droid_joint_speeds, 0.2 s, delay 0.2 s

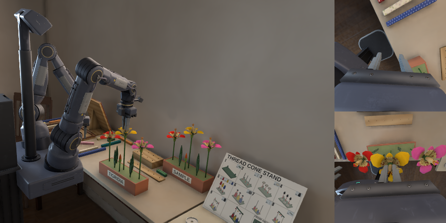R joints -17 11 -7 106 -18 67 14, 397 -200 325, 0 3 -100, 6 -100 -3, 11. L joints -37 24 -17 133 -22 34 100, 302 119 182, 0 0 -100, 86 -50 -1, 50. Torso joints 577. Base. Camera -552 -1445 925, 68 67 -30, 72 -69 8

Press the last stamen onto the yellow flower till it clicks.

[-0.01, 0.01, 0.00, 0.01, 0.00, -0.01, 0.06, 1.00, 0.00, 0.00, 0.00, 0.00, 0.00, 0.00, 0.00, 0.54, 0.000, 0.000, 0.000, 0.00]
